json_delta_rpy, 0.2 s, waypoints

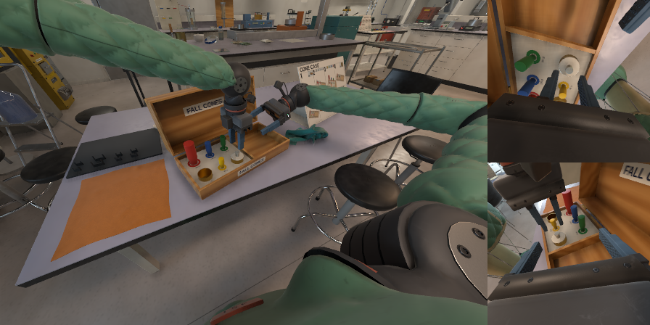R 601 -358 143, 5 93 -36, 100 -6 0, 110. L 561 -252 115, 0 0 -100, -98 -19 0, 38. Base. Head -29 43. Camera 132 -47 463, 64 -35 -68, -48 -88 0

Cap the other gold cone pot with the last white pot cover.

{"right": {"position": {"x": 0.1, "y": -0.5, "z": -0.4}}, "left": {"position": {"x": -3.6, "y": 18.2, "z": 3.8}, "rotation": {"roll": 0.1, "pitch": 0.0, "yaw": 0.0}}, "base": {"forward": -0.1, "left": -0.1, "turn_left": 0.0}}
